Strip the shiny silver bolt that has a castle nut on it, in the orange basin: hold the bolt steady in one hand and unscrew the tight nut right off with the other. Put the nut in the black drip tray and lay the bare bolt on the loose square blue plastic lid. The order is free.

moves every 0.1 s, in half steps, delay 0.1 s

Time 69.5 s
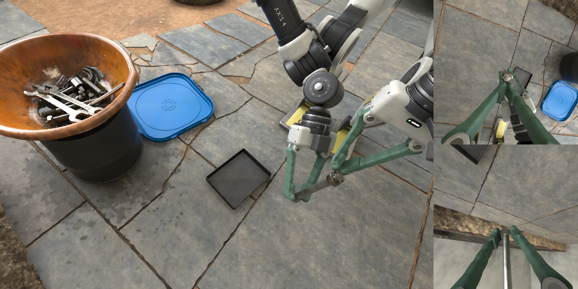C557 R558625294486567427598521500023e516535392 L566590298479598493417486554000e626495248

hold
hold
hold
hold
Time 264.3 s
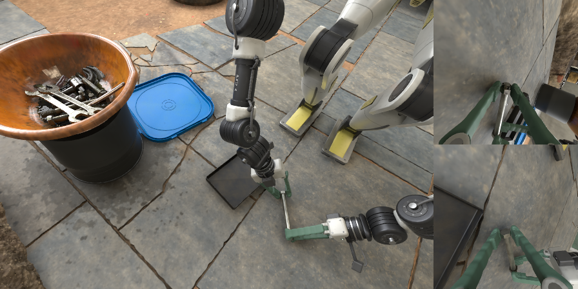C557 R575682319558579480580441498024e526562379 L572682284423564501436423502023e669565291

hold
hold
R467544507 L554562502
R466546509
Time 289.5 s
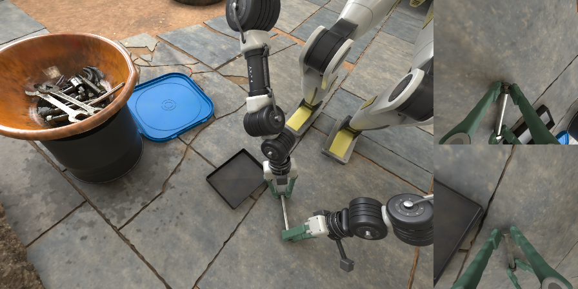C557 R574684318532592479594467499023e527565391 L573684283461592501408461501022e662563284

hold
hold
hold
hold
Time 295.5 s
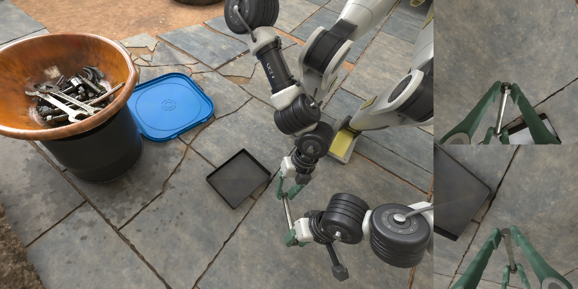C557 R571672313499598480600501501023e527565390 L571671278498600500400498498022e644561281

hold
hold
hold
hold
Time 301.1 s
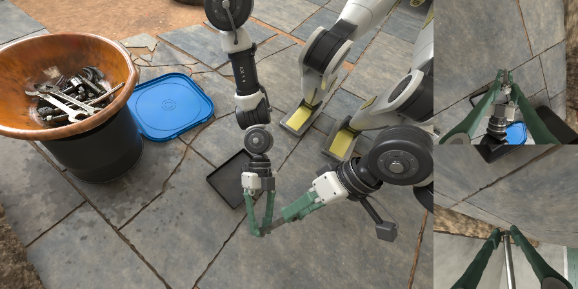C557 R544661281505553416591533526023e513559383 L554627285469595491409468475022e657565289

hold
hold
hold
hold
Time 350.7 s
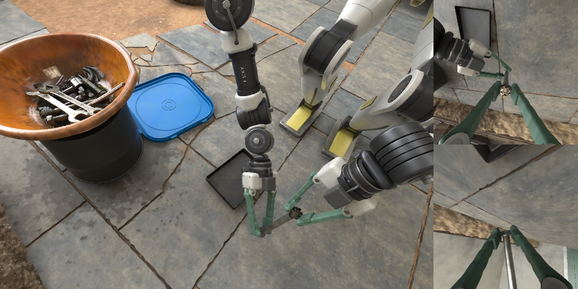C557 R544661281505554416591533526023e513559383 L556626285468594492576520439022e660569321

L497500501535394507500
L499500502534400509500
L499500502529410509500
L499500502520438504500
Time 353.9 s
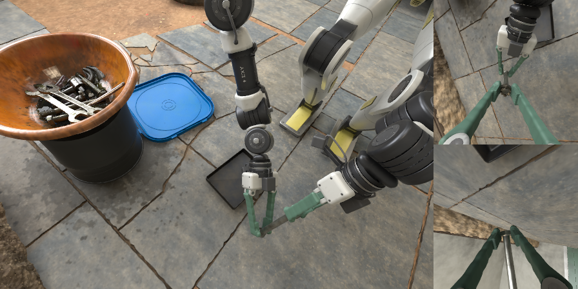C557 R544661281505554416591532526023e513559383 L555626285468594491588533534022e655568328

hold
hold
hold
hold
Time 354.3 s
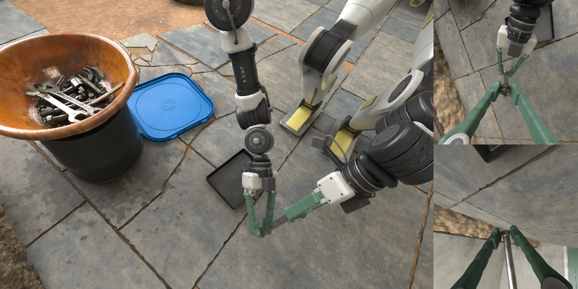C557 R544661281505554416591532526023e513559383 L555626285468594491588533534022e655568328

hold
hold
hold
hold
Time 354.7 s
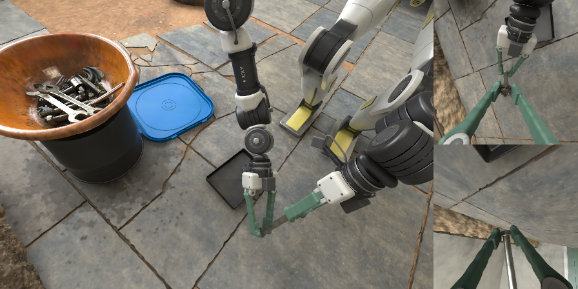C557 R544661281505554416591532526023e513559383 L555626285468594491588533534022e655568328

hold
hold
hold
hold
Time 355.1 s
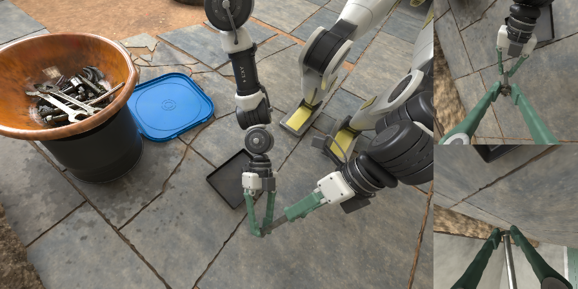C557 R544661281505554416591532526023e513559383 L555626285468594491588533534022e655568328

hold
hold
hold
hold
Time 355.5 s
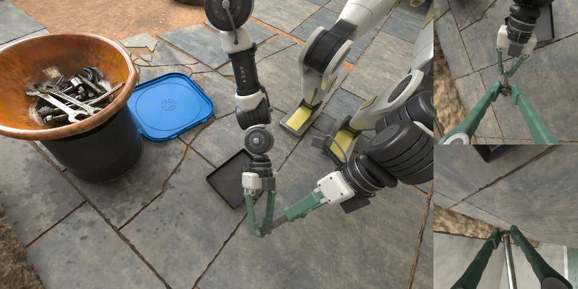C557 R544661281505554416591532526023e513559383 L555626285468594491588533534022e655568328

hold
hold
hold
hold
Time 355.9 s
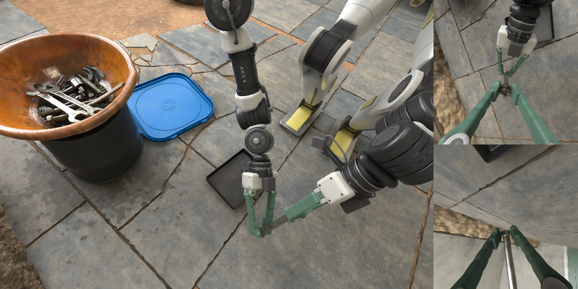C557 R544661281505554416591532526023e513559383 L555626285468594491588533534022e655568328

hold
hold
hold
hold
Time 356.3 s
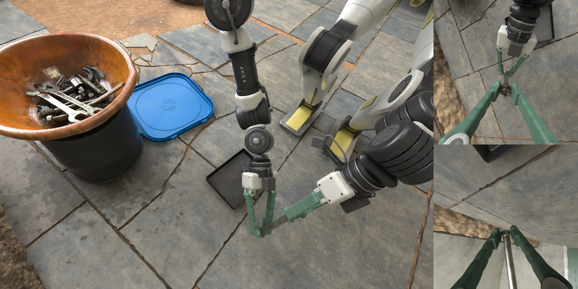C557 R544661281505554416591532526023e513559383 L555626285468594491588533534022e655568328

hold
hold
hold
hold
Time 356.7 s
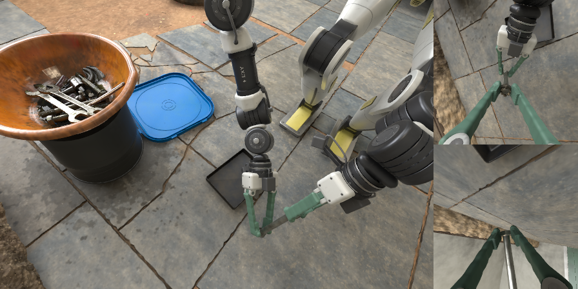C557 R544661281505554416591532526023e513559383 L555626285468594491588533534022e655568328

hold
L500500500500500500518
hold
hold
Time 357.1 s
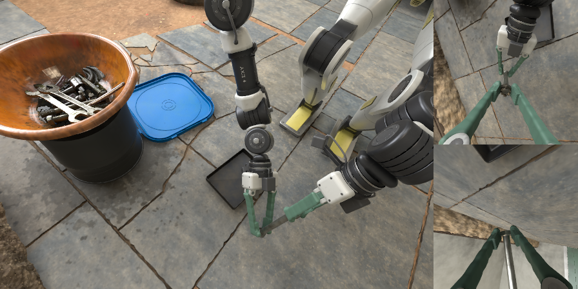C557 R544661281505554416591533526023e513559383 L555626285468594491588533534023e655568328

hold
hold
L500500500493522496500
L500500500482554495500
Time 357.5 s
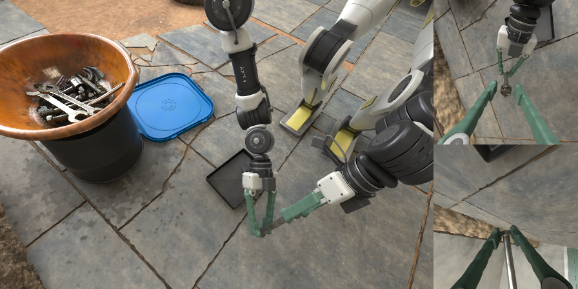C557 R544661281505554416591533526023e513559383 L555626285468594491588533534040e655568328

L501500498474580493500
L500500500468596492500
L500498500466606491500
L501500503466608491500
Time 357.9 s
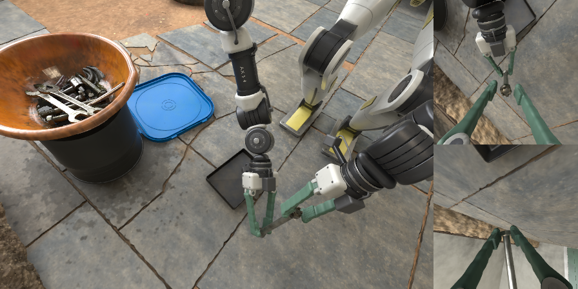C557 R544661281505554416591533526023e513559383 L555626285469595491591527469040e659569321

L499498502466606491500
L500500500466606491500
L498500499466606491500
L500500500466608491500
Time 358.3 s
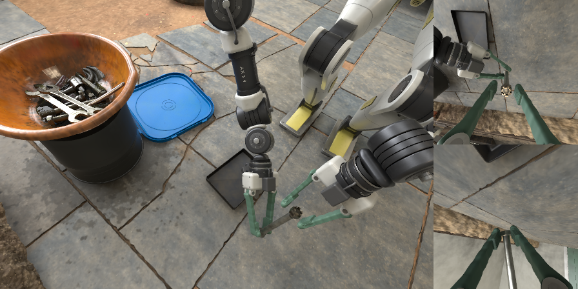C557 R544661281505554416591533526023e513559383 L555626286469595491540505409040e662569313

L500498500466608491500e497498455
L500500500466606491500
L500500500465606490500
L499500502465606490500
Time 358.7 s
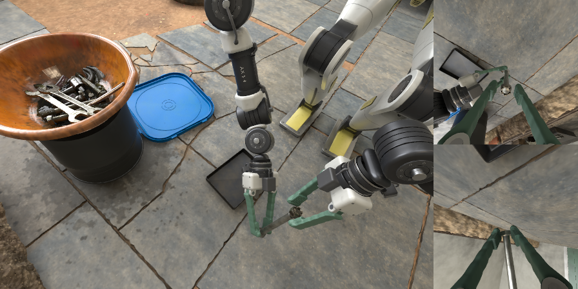C557 R544661281505554416591533526023e513559383 L555626285468594491463479409040e661567301

L500502500467606489500
L500502500467608489500
L499500502467608489500e479478430
L500500500465606488500
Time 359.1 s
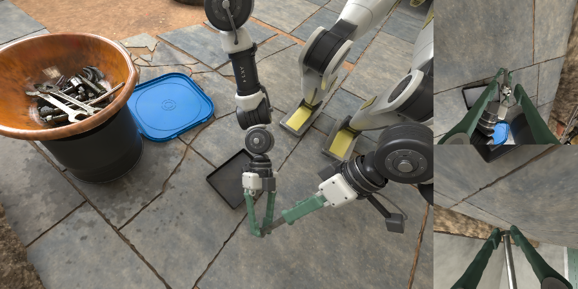C557 R544661281505554416591533526023e513559383 L555626285468594491410467471040e658563286

L499500502466606491500
L500500500466606491500
L500500500467606489500
L498500499465606488500
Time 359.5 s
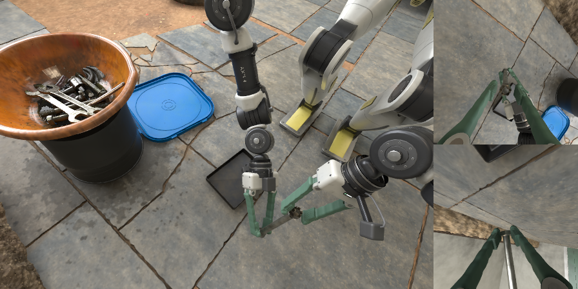C557 R544661281505554416591533526023e513559383 L555626286468594491417477551040e653555268

L500502500465608488500
L500500500467608489500
L500500500469600490500
L500500500472588492500
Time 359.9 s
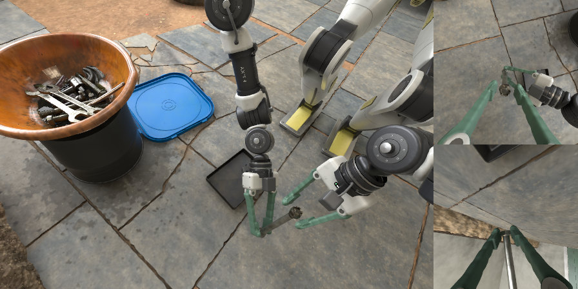C557 R544661281505554416591533526023e513559383 L555626285469595491478502598040e646545255

L502500501480562494500
L500498500492528498500
hold
hold
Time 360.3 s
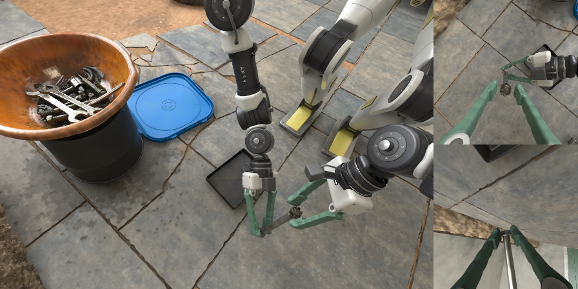C557 R544661281505554416591533526023e513559383 L556626286469595491515514598040e644541252

hold
L500500500500500500500
hold
hold
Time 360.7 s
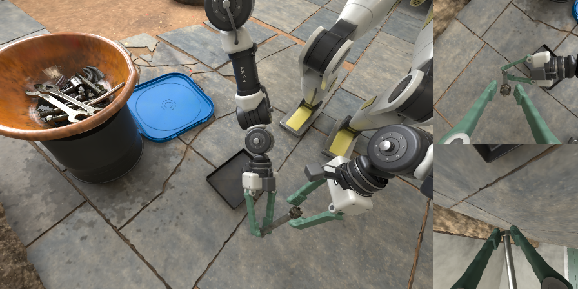C557 R544661281505554416591533526023e513559383 L555626286469595492514514598040e644541252

hold
L500500500500500500460
hold
L500498500
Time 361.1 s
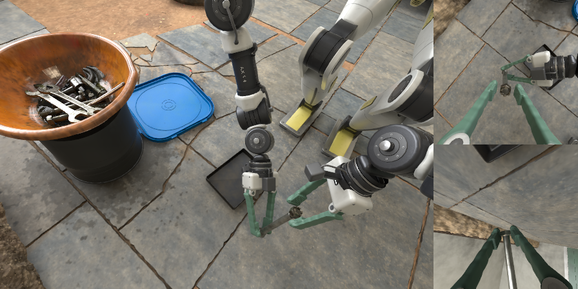C557 R544661281505554416591533526023e513559383 L555626285469595491514514598040e644541252

hold
hold
hold
hold
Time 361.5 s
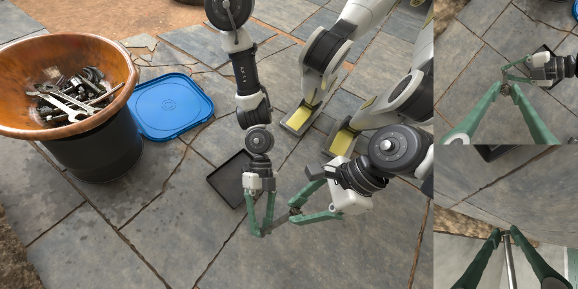C557 R544661281505554416591533526023e513559383 L555626286469595492515514598023e644541252

hold
hold
hold
L500500500504490502500
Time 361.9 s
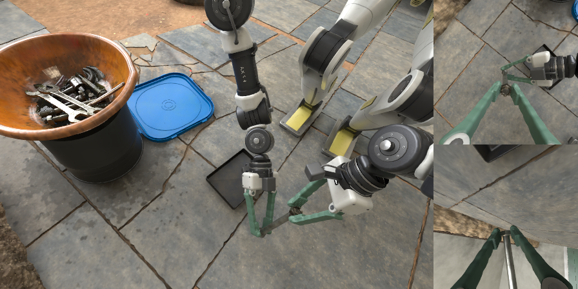C557 R544661281505554416591533526023e513559383 L555626286469595492515514598022e644541252

L500500500514460503500
L500500500524430506500e524536536
L500500500530408507500
L502500501534398509500
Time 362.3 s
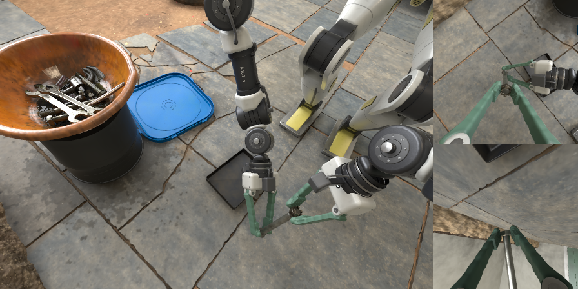C557 R544661281505554416591532527023e513559383 L555626285468595492479501598022e648548258

L499500502534394509500
L501500503536392508500
L502500501536392508500
L500500500535394510500
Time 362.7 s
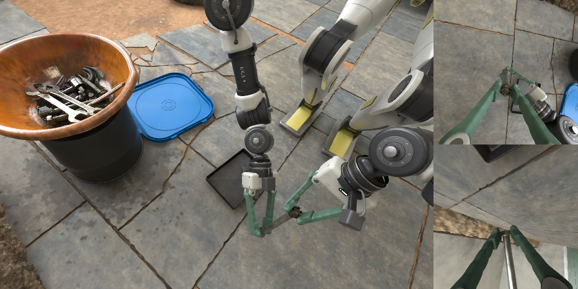C557 R544660281505554416591533526023e513559383 L555626285469595492417477551022e654557271

L500500500535394510500
L499500502535392510500e519538596
L499500502535392507500
L502500501535392507500
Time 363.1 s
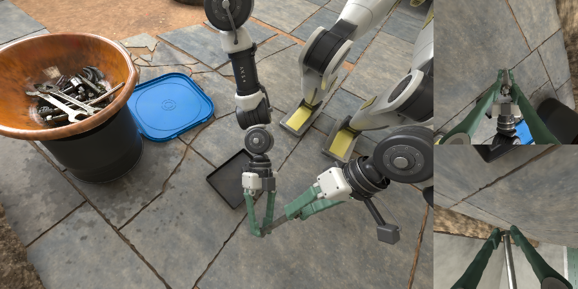C557 R544661281505554416591532527023e513559383 L555626285468594492410467471022e659565290

L500500500535392507500
L500500500535394510500
L499500502535394510500
L499500502535394510500
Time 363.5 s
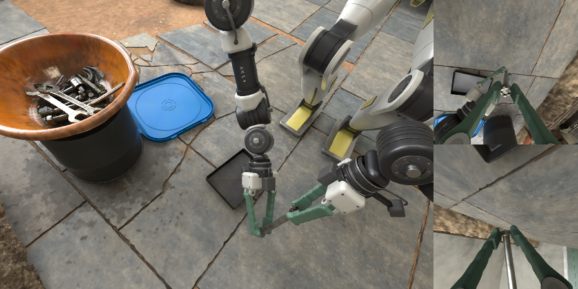C557 R544661281505554416591533527023e513559383 L556626285468594491462479410022e661568305

L499500502536392508500
L499500502536392508500
L499500502535394510500
L499500502535394510500
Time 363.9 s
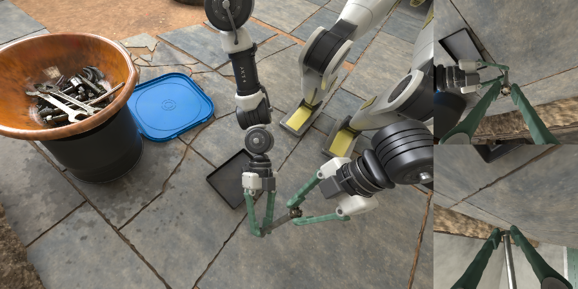C557 R544661281505554416591533526023e513559383 L556626285469595492540505408022e661569316

L497500501535392510500
L496500503534392509500
L497500501534394509500
L499500502534398509500
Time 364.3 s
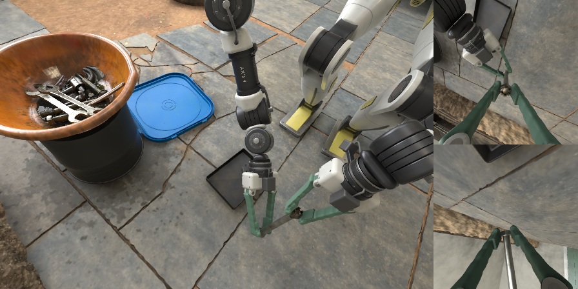C557 R544661281505554416591533526023e513559383 L556625285468594492587525458022e660569321

L499500502532406508500
L499500502525426504500
L500500500514460503500
L500500500504488500500
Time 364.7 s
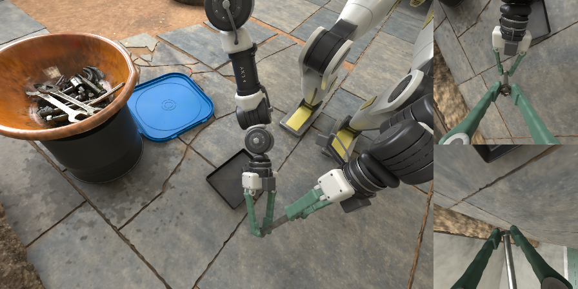C557 R545661281505554416591533526023e513559383 L556625285468594491589533532022e656568328

hold
hold
hold
hold
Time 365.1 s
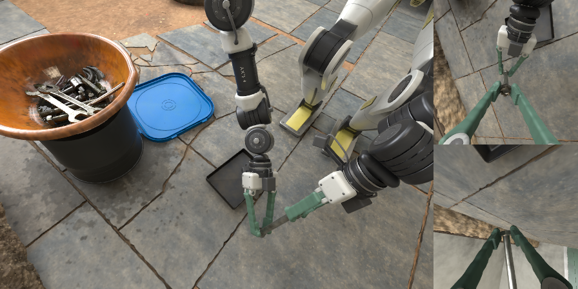C557 R544661281505554416591533526023e513559383 L556625285468594491588533534022e656568327

hold
L500500500501500498518
hold
hold
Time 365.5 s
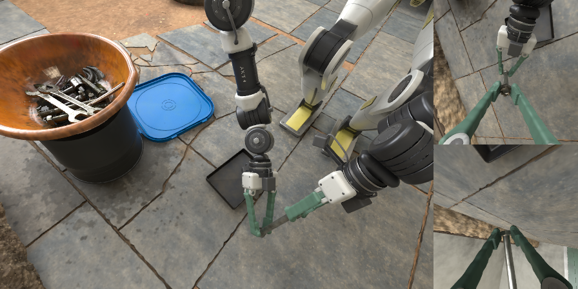C557 R544661281505554416591533526023e513559383 L556625286469595491588532533025e655568327

hold
L500500500498506499500
L500500500489532499500
L498500499478564495500
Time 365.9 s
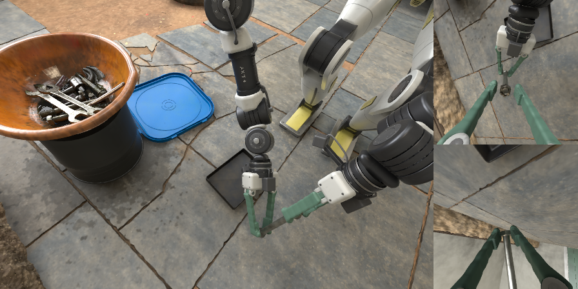C557 R544661281505554416591533526023e513559383 L556626286469595492590532529040e656568327

L500500500471588491500
L500500500466602491500
L500500500466608491500
L500500500466608491500
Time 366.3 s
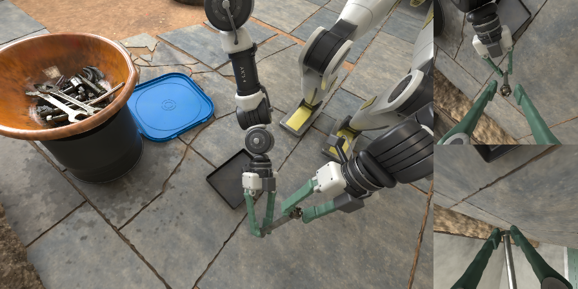C557 R544661281505554416591533526023e513559383 L556626286469595491588525460040e660569319

L500500500466606491500
L500498500466606491500
L500498500466606491500e502498462
L499500502466606491500
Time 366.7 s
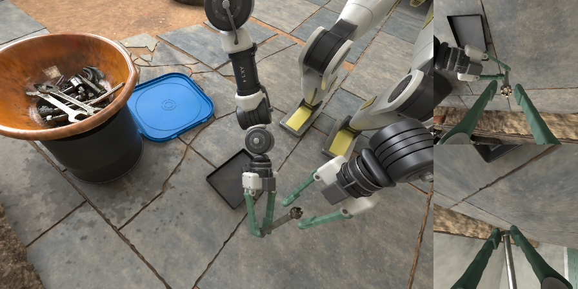C557 R544661281505554416591533526023e513559383 L556625285469595491533502406040e662568312

L500502500466608491500
L499500502466608491500
L500500500465606490500
L500500500465606488500
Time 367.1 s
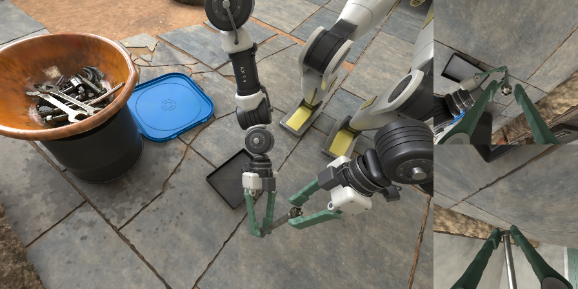C557 R544661281505554416591533526023e513559383 L556625286468594491465480409040e661568304

L500500500467606489500
L497500501467606489500
L500502500466606491500
L500502500466608491500
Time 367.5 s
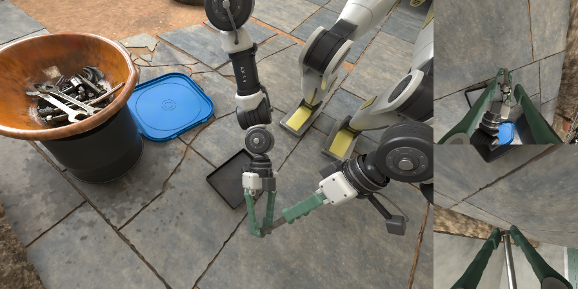C557 R544661281505554416591533526023e513559383 L555625286468594491408467478040e658563283

L500502500465608488500
L500500500465606488500
L500500500467606489500
L500500500467606489500
